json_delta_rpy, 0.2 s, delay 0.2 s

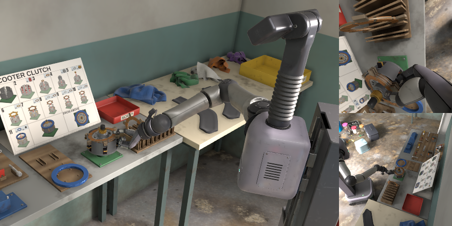R 587 -263 103, 100 -3 -1, -1 0 -100, 7, tips 13 25 104, 13 54 105, 5 37 62, -8 34 55. Base. Camera 219 1015 919, 12 -88 -47, -98 -18 10

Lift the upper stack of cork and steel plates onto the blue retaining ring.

{"arm": {"grip": 0.02, "thumb": {"thumb_x": 0.1, "thumb_y": 3.0, "thumb_z": 0.1}}}
